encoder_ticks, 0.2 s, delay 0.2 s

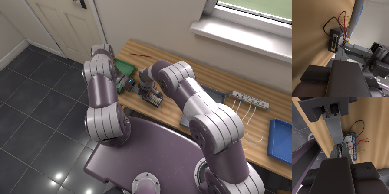R joints -52 55 28 63 1 33 -31, 349 186 56, 0 1 -100, 99 -13 0, 16. L joints 36 80 25 62 -137 -81 103, 351 216 43, -14 -94 -31, 0 -32 95, 0. Torso joints 790. Camera -4 27 844, 39 18 -90, 42 -91 0
1454,2679,2369,2763,2055,2424,1695,16,2462,2956,2328,2753,490,1121,3215,0,790

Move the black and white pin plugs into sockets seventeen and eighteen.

1454,2613,2368,2803,2054,2450,1696,16,2458,2908,2338,2790,487,1139,3226,0,789
